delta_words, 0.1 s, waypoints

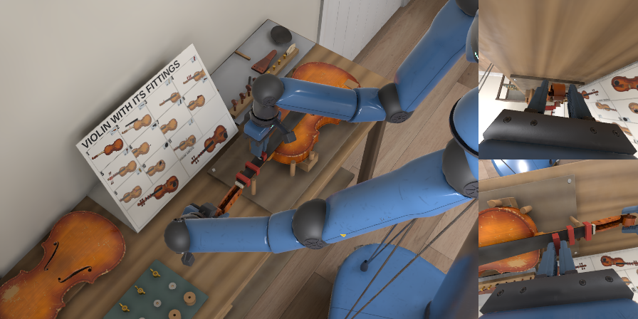R 24 1401 1006, -9 100 -3, -59 -7 -80, 11. L -85 1471 854, 31 70 65, -85 -10 51, 39. Base. Camera 2378, -2 82 57, 100 2 0

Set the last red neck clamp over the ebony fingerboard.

R down 18 tipnear 1 tipleft 2 close 11 L right 1 tipaway 0 close 38 B500500500
